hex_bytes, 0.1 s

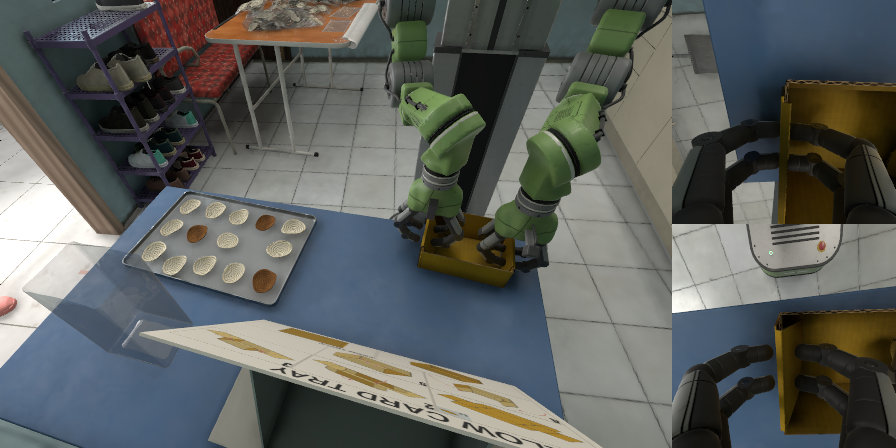R 159 525 446, 0 100 0, 94 0 -34, 20, tips 18 -18 130, 18 19 130, -18 19 130, -18 -18 130. L 305 542 393, 0 100 -1, -95 0 32, 2, tips 18 9 126, 18 -10 127, -18 -10 127, -18 9 126. Base. Camera 555, -4 73 68, 100 5 0

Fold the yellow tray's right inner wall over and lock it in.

805801746800800800D80800800800800800800800800800800800800800800800800800800FFF800800800800800800800800800800800800800800800
